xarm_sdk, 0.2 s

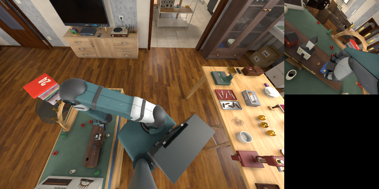R 363 291 849, 2 -2 -100, 72 70 0, 25, tips 16 27 124, 23 68 125, 6 67 125. Base. Camera -9 131 1711, 38 -31 -87, -63 -77 0
arm.set_servo_cartesian([362.9, 291.1, 849.1, -179.9, 1.7, 134.2])
arm.set_gripper_position(224)
arm.move_thumb(15.7, 26.9, 124.2)
arm.move_index(23.1, 67.7, 125.4)
arm.move_middle(6.0, 66.8, 125.3)
base.move(0.0, 0.0, 0.0)

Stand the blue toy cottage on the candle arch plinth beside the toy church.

arm.set_servo_cartesian([355.1, 319.7, 848.0, -179.9, 1.7, 137.2])
arm.set_gripper_position(95)
arm.move_thumb(14.7, 38.9, 121.2)
arm.move_index(22.5, 61.8, 124.2)
arm.move_middle(6.6, 60.7, 123.4)
base.move(0.1, 0.0, 0.0)
